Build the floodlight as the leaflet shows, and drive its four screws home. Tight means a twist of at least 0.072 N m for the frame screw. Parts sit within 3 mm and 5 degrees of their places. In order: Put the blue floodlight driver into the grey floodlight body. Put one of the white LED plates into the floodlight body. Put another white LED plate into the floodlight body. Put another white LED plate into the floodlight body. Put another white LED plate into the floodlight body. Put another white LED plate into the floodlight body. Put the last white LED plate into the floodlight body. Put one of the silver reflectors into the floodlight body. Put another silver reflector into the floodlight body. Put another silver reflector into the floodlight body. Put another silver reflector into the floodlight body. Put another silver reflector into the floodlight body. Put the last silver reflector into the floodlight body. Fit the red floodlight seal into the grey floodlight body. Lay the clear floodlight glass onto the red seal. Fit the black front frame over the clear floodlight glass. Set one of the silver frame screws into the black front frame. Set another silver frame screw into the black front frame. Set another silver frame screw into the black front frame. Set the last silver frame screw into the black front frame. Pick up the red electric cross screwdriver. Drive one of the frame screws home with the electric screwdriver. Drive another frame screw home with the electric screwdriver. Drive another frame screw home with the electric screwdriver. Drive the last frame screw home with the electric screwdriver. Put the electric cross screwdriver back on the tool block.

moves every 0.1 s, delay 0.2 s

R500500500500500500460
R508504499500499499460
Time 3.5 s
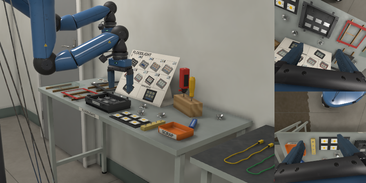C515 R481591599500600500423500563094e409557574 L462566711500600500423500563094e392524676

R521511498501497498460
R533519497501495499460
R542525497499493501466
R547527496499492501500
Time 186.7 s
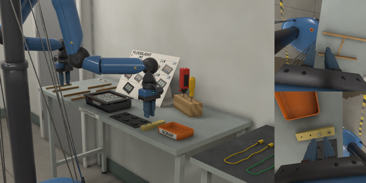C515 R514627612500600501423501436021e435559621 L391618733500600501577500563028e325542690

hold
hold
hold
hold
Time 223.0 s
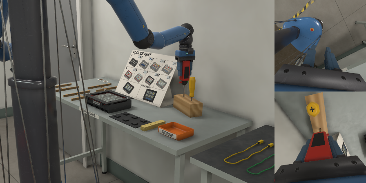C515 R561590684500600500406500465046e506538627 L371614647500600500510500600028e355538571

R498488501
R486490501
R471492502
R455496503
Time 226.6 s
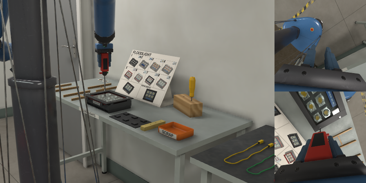C515 R451589726500600499406500465046e460534647 L371614648500600500510500600028e355538571

R500501500
R500504500
R500506499
R500508499
hold
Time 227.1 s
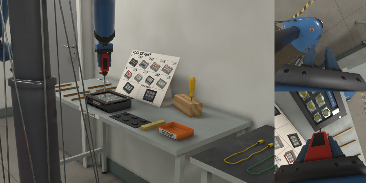C515 R451589726500600499406500465046e460534647 L371614647500600500510500600028e355538571

R500509500
hold
hold
hold
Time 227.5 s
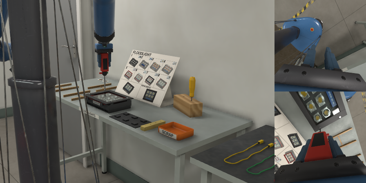C515 R451590726500600499406500465046e460534647 L371614647500600500510500600028e355538571

R500509499
hold
R500509500
R500509500
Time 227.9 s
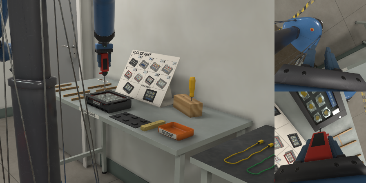C515 R451590726500600499406500465046e460534647 L371614647500600500510500600028e355538571

hold
R501509499
hold
R500509499
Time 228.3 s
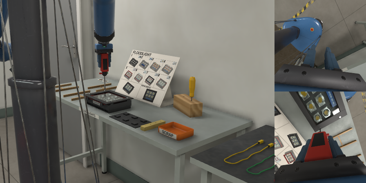C515 R451590726500600499406500465046e460534647 L371614647500600500510500600028e355538571

R500509500
hold
hold
hold
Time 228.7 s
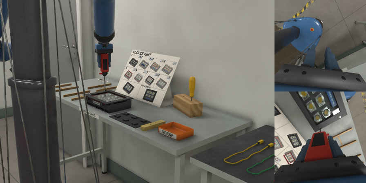C515 R451590726500600499406500465046e460534648 L371614647500600500510500600028e355538571

hold
hold
hold
R500508499
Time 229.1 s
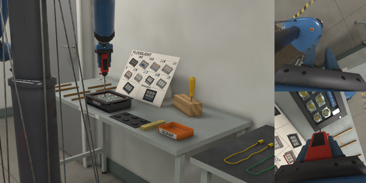C515 R451590726500600499406500465046e460534648 L371614647500600500510500600028e355538571

R501509499
R501509499
hold
R501509499
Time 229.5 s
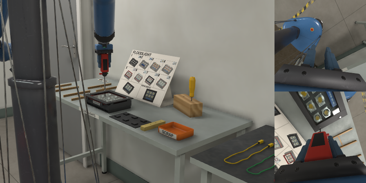C515 R451590726500600499406500465046e460534647 L371614647500600500510500600028e355538571

hold
hold
hold
R501510499
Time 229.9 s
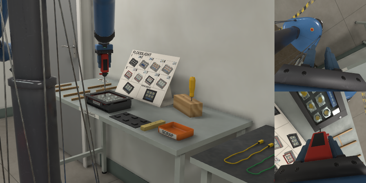C515 R451591726500600499407500464046e460534647 L370614647500600500509500600028e355538571

hold
hold
hold
hold
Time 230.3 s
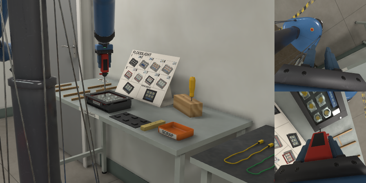C515 R451591726500600499407500463046e461534647 L370614647500600500510500600028e355538571

hold
hold
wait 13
R501507499500500500500
R501504499500499500500
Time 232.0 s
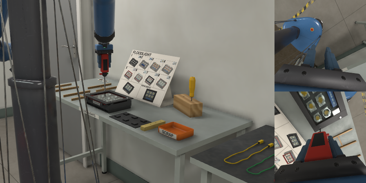C515 R451591726500600500407500464046e461534647 L370614647500600500510500600028e355538571

R500500500
R500496500
R500490500
R499484498
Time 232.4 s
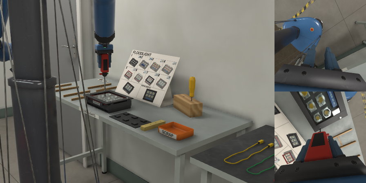C515 R451591726500600499407500463046e461535646 L371614648500600500510500600028e355538571

R491485492499500500500
R481491485499501500500
R471495476
R464498470500501500500
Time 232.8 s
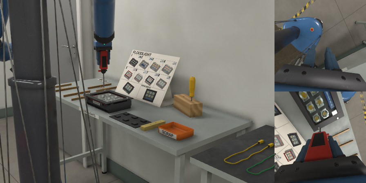C515 R446585721500600499407500464046e459536645 L371614647500600500510500600028e355538571

R465499472500502500500
R471499477
R482501485
R491504493
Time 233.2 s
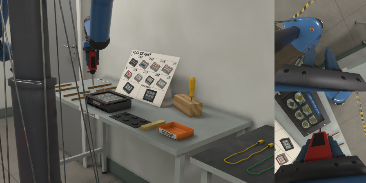C515 R432585711500600499406500466046e454542636 L371614647500600500510500600028e355538571

R497503497
hold
hold
hold
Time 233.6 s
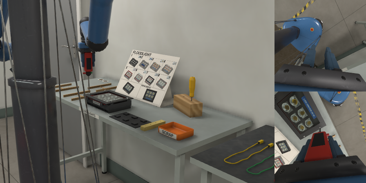C515 R430586709500600499406500466046e453543634 L371614648500600500510500600028e355538571

R500503500
R500507500
R500506500
R500503500
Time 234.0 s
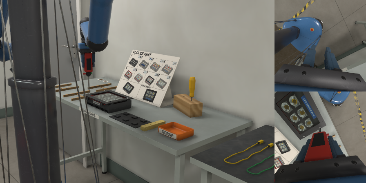C515 R430588709500600499406500466046e453543634 L371614647500600500510500600028e355538571

R500502500
R500501499
R500500499
hold
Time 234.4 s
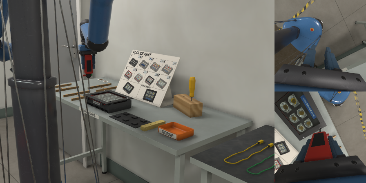C515 R430589709500600499406500466046e453543634 L371614648500600500510500600028e355538571

hold
R500501500
R500504500
R500506500
R500508500
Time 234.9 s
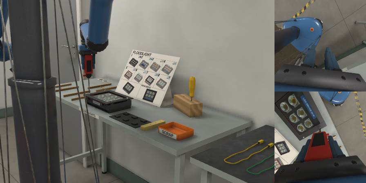C515 R430589709500600499406500466046e453543634 L371614647500600500510500600028e355538571

hold
hold
R500509500
hold
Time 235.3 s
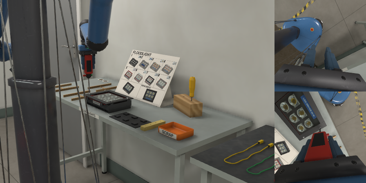C515 R430590709500600499406500465046e453542634 L371614647500600500510500600028e355538571

hold
hold
hold
hold
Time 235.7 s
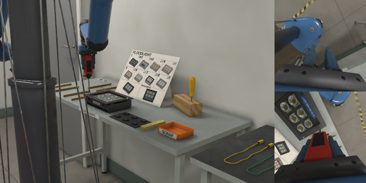C515 R430590709501600499406500465046e453542634 L371614647500600500510500600028e355538571

hold
hold
R500509499
hold
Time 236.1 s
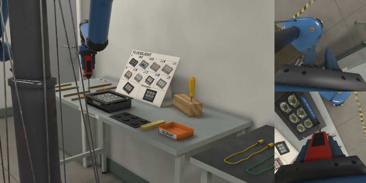C515 R430590709501600499406500465046e453542634 L371614647500600500510500600028e355538571

hold
L500500501
hold
hold
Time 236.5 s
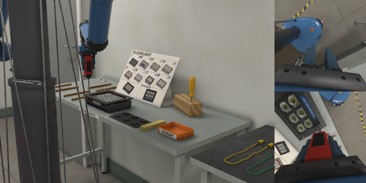C515 R430590709501600499406500465046e453543634 L371614647500600500510500600028e355538571

hold
hold
hold
hold
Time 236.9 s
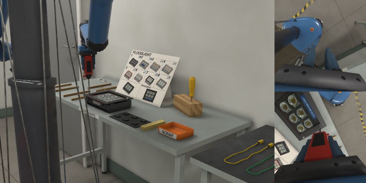C515 R430590709501600499406500465046e453543634 L371614647500600500510500600028e355538571

hold
R500508500
hold
R500509500
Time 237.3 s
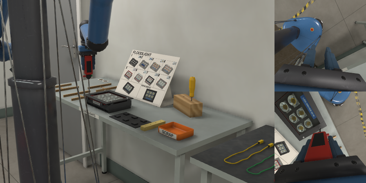C515 R430591709501600499406500465046e453543634 L371614647500600500510500600028e355538571

hold
hold
hold
R500509500
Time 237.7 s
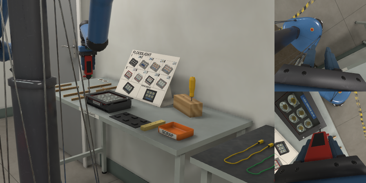C515 R430591709501600499406500465046e453543634 L371614647500600500510500600028e355538571

hold
hold
hold
hold
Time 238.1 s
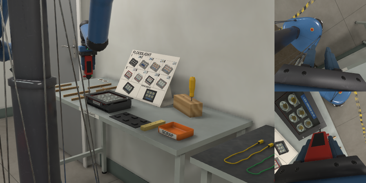C515 R430591709500600499407500463046e453542634 L371614647500600500510500600028e355538571

hold
hold
R500508500
hold
R500509500
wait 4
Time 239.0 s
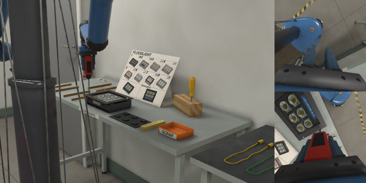C515 R430591709501600499407500464046e453542634 L371614647500600500510500600028e355538571

hold
R501505500500501501500
R501502500500500501500
R500499500
R500494500
R500488499501500501500
R501482497502500501500
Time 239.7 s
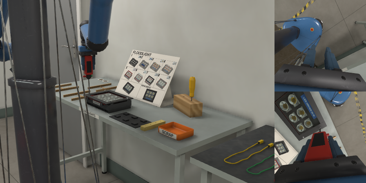C515 R430591709500600499407500464046e453543634 L371614648500600500510500600028e355538571

R503480490504501501500
R505484482506502502500
R506487481505501502500
R506491483503501501500
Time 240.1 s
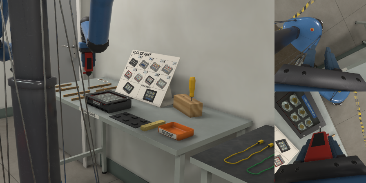C515 R431583705498600505406500465046e455546628 L371614647500600500510500600028e355538571

R503495490502501500500
hold
hold
R500499500
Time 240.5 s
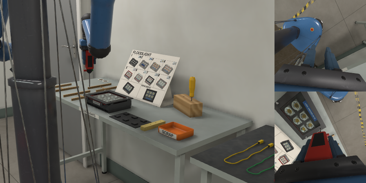C515 R433581700497600509406500466046e457549623 L371614647500600500509500600028e355538571

hold
B499498500
B496492500
B492483500
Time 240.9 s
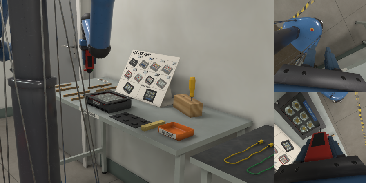C515 R433581700497600508406500466046e457549623 L371614648500600500510500600028e355538571

B488475500
B484468499
B481463499
B480460499
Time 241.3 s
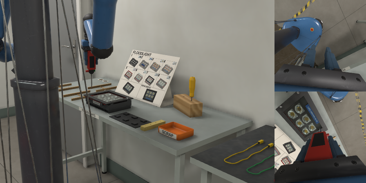C515 R441581692497600508406500466046e465549614 L378614640500600499510501600028e363538563

B480459500
B481460500
B482464499
R499500501 B485469499
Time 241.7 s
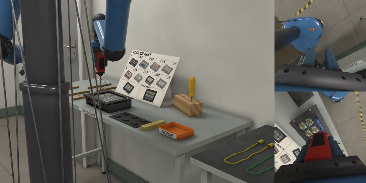C515 R454581678497600509406500466046e479549600 L391614626500600500510500600028e377538548

B488476500
B492483500
B496492500
hold
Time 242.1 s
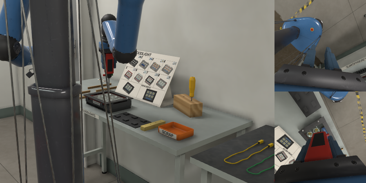C515 R464581668497600509406500466046e488549590 L401614616499600500510500600028e386538539

hold
hold
hold
hold
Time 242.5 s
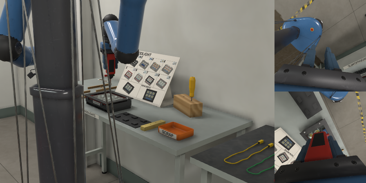C515 R464581668497600508406500466046e488549590 L402614615500600500510500600028e386538539

R504505496497499499500
R504513495494499498500
R503511497494499498500
R501506499496500499500
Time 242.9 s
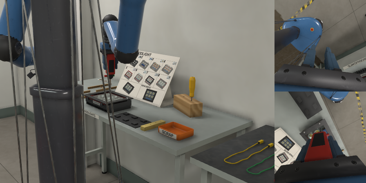C515 R466584666499600504406500465046e488548591 L402614615500600500510500600028e386538539

R500502499498500499500
hold
hold
hold
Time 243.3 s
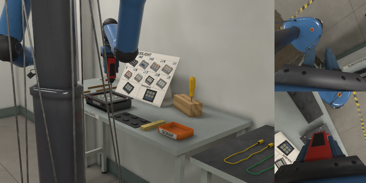C515 R466586666500600499406500465046e488548592 L402614615500600500510500600028e386538539

R499503502
R497508504
R497506503
R499503501500500501500
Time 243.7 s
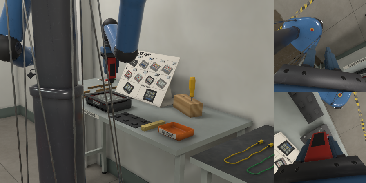C515 R466587666500600500406500465046e487548592 L402614615500600500510500600028e386538539

R500501500
R500501499
R500500499
hold
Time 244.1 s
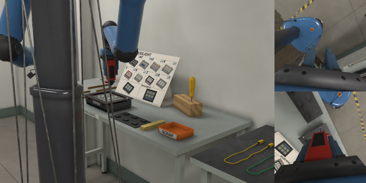C515 R465589667499600499406499465046e487548592 L402614615500600500510500600028e386538539

hold
R500500500
hold
R500503500
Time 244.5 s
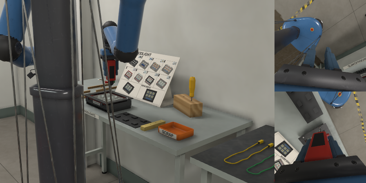C515 R465589667499600500406499465046e487548592 L402614615500600500510500600028e386538539

R500505500
R500507499500500500500
R500508500
hold
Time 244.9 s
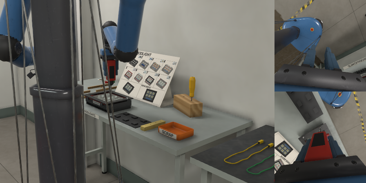C515 R465589667500600500406500465046e487548593 L402614615500600500510500600028e386538539

R500509500
hold
hold
hold
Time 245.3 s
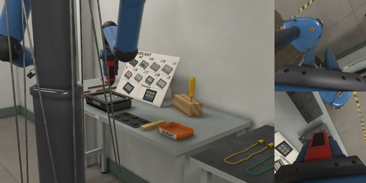C515 R465590667500600499406500465046e487548593 L402614615500600500510500600028e386538539

hold
hold
hold
hold
